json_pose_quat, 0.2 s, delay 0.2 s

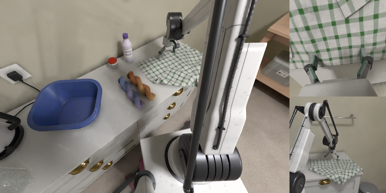R 695 -121 822, 0 0 -100, -31 95 0, 126. Camera 47 186 1386, 51 -11 -86, -21 -98 0
{"arm": {"position": [0.695, -0.121, 0.822], "rotation": [0.000, 0.160, -0.987, -0.001], "gripper": 0.126}}

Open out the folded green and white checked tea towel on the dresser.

{"arm": {"position": [0.679, -0.127, 0.819], "rotation": [0.001, 0.160, -0.987, -0.001]}}
